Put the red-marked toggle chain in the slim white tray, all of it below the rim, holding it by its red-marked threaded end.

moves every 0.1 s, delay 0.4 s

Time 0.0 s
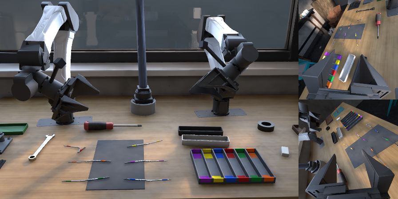C520 R460585478587548490471533410075 L536583502430550449481555581075

hold
R500501500499498502500
R499503499497496504494
R497506498494492509500
R496510499491488513494
R496512500488484517500
R496515501486482519495
R496515500485481520500
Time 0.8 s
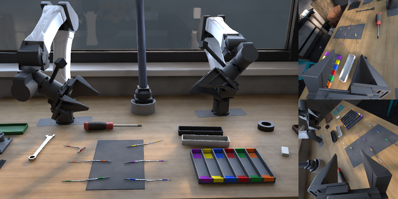C520 R460586478585552493474529408069 L536583502430550449481555581075

R495516499484481521494
R494515498484481521500
R495514498483481520495
R495514498484481520500
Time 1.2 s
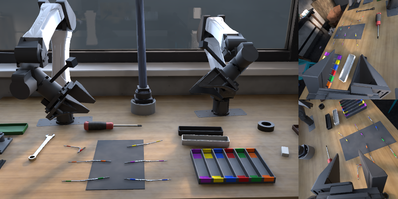C520 R458591478571571500492508401058 L536583502430550449481555581075

R495514497483481520495
R494514498484481520500
R494515500484481520494
R495514501485481520500
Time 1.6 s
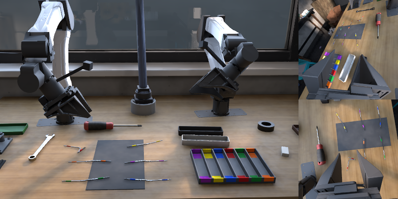C520 R456598479549587500518490402047 L536583502430550449481555581075

R495514501485481520495
R495515501485481520500
R494516501485482520495
R494515500486482520500
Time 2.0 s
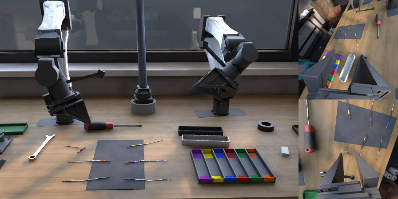C520 R454603479525597491547480414036 L536583502430550449481555581075

R495514499486482519497
R496513499486482518500
R495513499487483517500
R496511498489487514500
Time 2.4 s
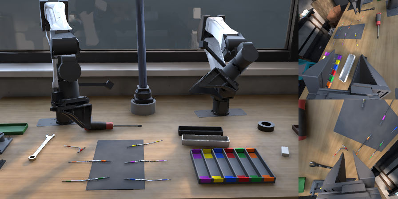C520 R452609479502597476571482432026 L536583502430550449481555581075

R497511499492490511500
R498507500496494507500
R498504500498497503500
hold
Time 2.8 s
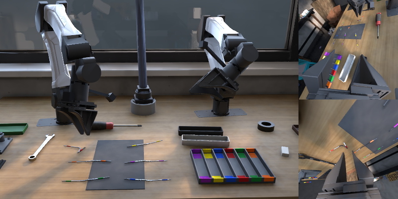C520 R450614478487591460587491452023 L536583502430550449481555581075

hold
R499502500500499501496
R497507500501499501500
R496514499502499501496
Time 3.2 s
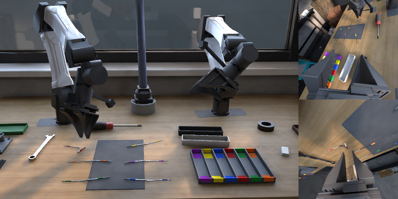C520 R450616478485588456590493456023 L536583502430550449481555581075

R495520499503498501500
R495522499503498501500
R497520500
R499516501501499501500
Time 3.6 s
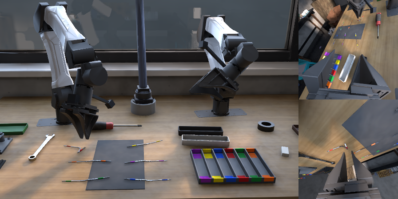C520 R449618478485589456590494457015 L536583502430550449481555581075

R500512501
R499511501
R499511501501500500491
hold
